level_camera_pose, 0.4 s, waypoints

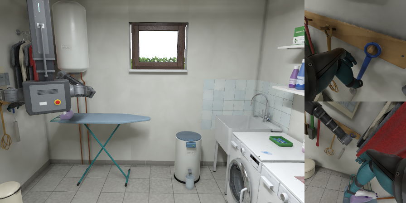R -1082 351 2113, -3 100 -2, -96 -2 27, 96, tips 15 -12 123, 21 106 124, 4 106 125, -13 107 122. L -1541 544 2093, -52 70 49, 70 2 71, 56, tips 15 -11 124, 21 -82 125, 4 -82 125, -12 -83 121. Base. Camera 763, 0 21 98, 100 -1 0
R229588778497600498404498527096t500500500i500500500m500500500r500500500 L115636773448570549570502571056t500500500i500500500m500500500r500500500 B500500500

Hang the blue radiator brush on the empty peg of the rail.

L134635769448570549570502571056r500499500
